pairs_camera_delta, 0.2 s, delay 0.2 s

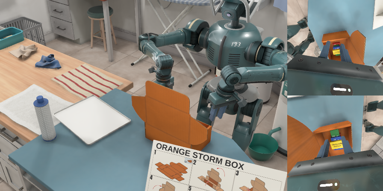R 86 30 1605, -2 85 53, 64 -40 66, 39. L 297 86 1410, -13 77 62, -87 21 -44, 32. Base. Camera 1086, -4 -83 -55

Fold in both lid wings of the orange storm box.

R: position x=-70 y=-61 z=-17 rotation rx=-10.4 ry=+4.4 rz=-7.7 grip=-9 | L: position x=-12 y=-7 z=-16 rotation rx=+2.6 ry=-15.6 rz=-6.8 | base forward=+0 left=+0 turn_left=+0.0
